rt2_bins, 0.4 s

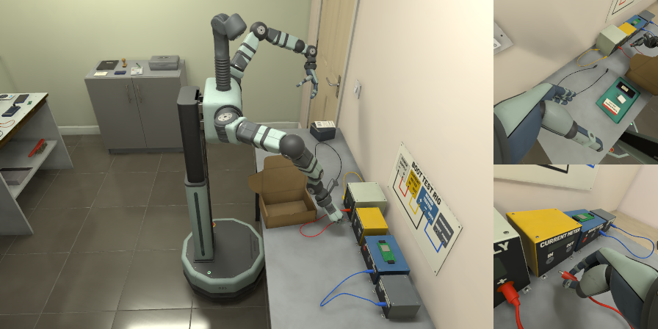R 548 -385 63, 47 20 -86, 29 -95 -6, 3, tips 13 28 104, 13 51 105, 6 37 56, -8 35 50. L 473 250 372, -61 -42 -67, -79 23 57, 81, tips 13 10 103, 18 -89 104, 3 -89 105, -11 -90 102. Base. Camera 109 -1403 1150, 3 80 -60, 100 -4 -1

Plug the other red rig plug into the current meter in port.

0 121 126 137 141 133 82 255 128 128 128 128 128 128 128 128 128 128 128 128 128 128 128 128 128 128 0 128 128 128 128 128 128 128 128 128 128 128 128 128 128 128
